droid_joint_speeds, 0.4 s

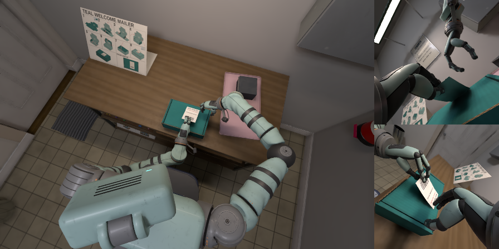R joints 78 49 -79 83 130 -58 -26, 514 -87 938, -9 0 -100, 17 98 -1, 37, tips 13 15 104, 18 64 105, 3 64 105. L joints 10 2 -51 100 -68 -70 104, 450 -3 929, 87 5 -49, -48 -10 -87, 0, tips 13 -33 104, 18 -41 105, 4 -43 105. Torso joints 282. Base. Camera 134 -80 1797, 31 8 -95, 30 -95 1

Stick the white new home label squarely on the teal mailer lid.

[0.06, -0.41, -0.09, -0.20, -0.10, 0.11, 0.02, 0.55, 0.000, 0.000, 0.000, 0.000, 0.000, 0.000, 0.000, 0.000, 0.000, -0.05, 0.02, -0.05, -0.18, -0.15, -0.03, 0.27, 1.00, 0.000, 0.000, 0.000, 0.000, 0.000, 0.000, 0.000, 0.000, 0.000, 0.002, 0.000, 0.000, 0.000]
